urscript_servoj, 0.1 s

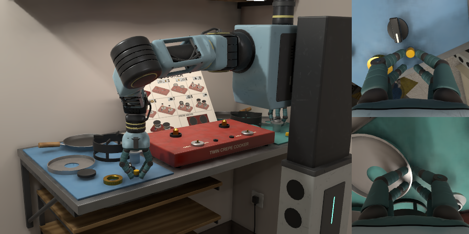R joints 39 77 -57 83 -98 72 29, 427 -504 27, 0 0 -100, -91 42 0, 6, tips 18 -11 131, 19 11 131, -19 10 131, -19 -11 131. L joints 87 101 -121 132 -114 65 -86, 277 373 28, 0 0 -100, -52 -85 0, 15, tips 18 16 131, 19 -16 131, -19 -15 131, -19 15 131. Torso joints 714. Base. Camera -664 938 464, 77 -59 -23, -60 -80 1
servoj([0.6810, 1.3404, -0.9920, 1.4459, -1.7174, 1.2529, 0.5076]) # right
rq_move(242) # right
set_thumb([0.018, -0.011, 0.131]) # right
set_index([0.019, 0.011, 0.131]) # right
set_middle([-0.019, 0.010, 0.131]) # right
set_ring([-0.019, -0.011, 0.131]) # right
servoj([1.5175, 1.7625, -2.1158, 2.2964, -1.9910, 1.1296, -1.4935]) # left
rq_move(220) # left
set_thumb([0.018, 0.016, 0.131]) # left
set_index([0.019, -0.016, 0.131]) # left
set_middle([-0.019, -0.015, 0.131]) # left
set_ring([-0.019, 0.015, 0.131]) # left
set_torso([0.714])
set_base([0.000, 0.000, 0.0000])

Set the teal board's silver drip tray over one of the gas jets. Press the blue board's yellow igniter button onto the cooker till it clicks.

servoj([0.6806, 1.3379, -0.9931, 1.4431, -1.7176, 1.2537, 0.5062]) # right
rq_move(255) # right
set_thumb([0.018, -0.007, 0.131]) # right
set_index([0.019, 0.006, 0.131]) # right
set_middle([-0.019, 0.005, 0.131]) # right
set_ring([-0.019, -0.007, 0.131]) # right
servoj([1.5179, 1.7621, -2.1151, 2.2970, -1.9910, 1.1310, -1.4930]) # left
rq_move(222) # left
set_thumb([0.019, 0.016, 0.131]) # left
set_index([0.019, -0.015, 0.131]) # left
set_middle([-0.019, -0.010, 0.131]) # left
set_ring([-0.019, 0.010, 0.131]) # left
set_base([0.000, 0.000, -0.0006])
